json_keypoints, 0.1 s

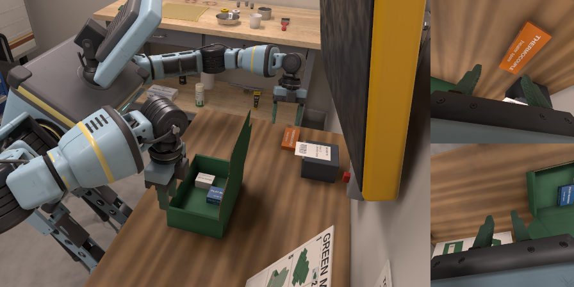R 458 -276 227, -1 0 -100, -1 100 0, 32. L 656 337 91, 3 -35 -94, 98 22 -5, 75. Base. Camera 704 -794 803, -21 77 -60, 96 28 3
{"right": {"points": [459.7, -275.2, 347.2, 458.2, -301.8, 227.3, 457.8, -249.4, 227.1]}, "left": {"points": [652.7, 379.3, 203.1, 702.6, 347.4, 88.5, 610.2, 327.0, 93.2]}, "base": [0.0, 0.0, 0.000]}

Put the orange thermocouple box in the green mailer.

{"right": {"points": [459.3, -275.3, 347.5, 457.8, -302.0, 227.6, 457.4, -249.6, 227.4]}, "left": {"points": [664.0, 386.1, 197.0, 713.2, 348.6, 83.8, 619.4, 335.6, 87.0]}, "base": [0.1, 0.0, 0.000]}
